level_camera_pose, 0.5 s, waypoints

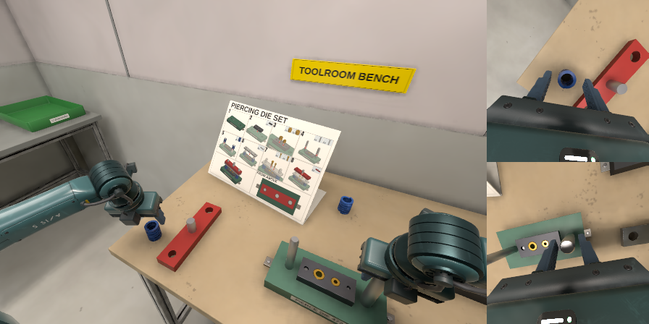R 262 420 209, 15 95 29, 89 0 -46, 39. L -258 465 394, 0 95 32, 100 0 0, 60. Base. Camera 1388, 0 57 82, 100 0 0
R566605302515595529589500454039 L435616349500595532600500500060 B500500500

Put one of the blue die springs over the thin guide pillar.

R566604302 L435625349
